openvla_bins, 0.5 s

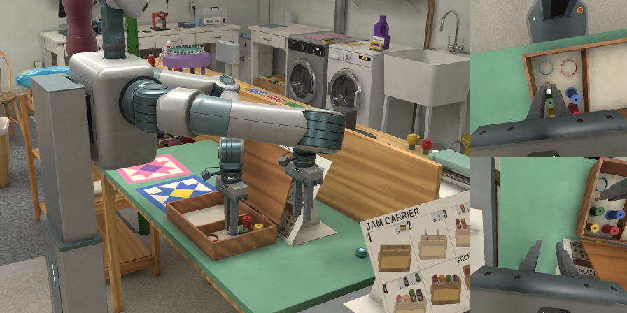R 204 178 1785, 0 94 34, -51 -29 81, 39. L -11 228 1862, 0 94 34, -50 -30 81, 17. Base. Camera 913, 0 -94 -34

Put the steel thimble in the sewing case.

128 128 128 128 128 128 79 128 154 137 128 128 128 26 128 128 128
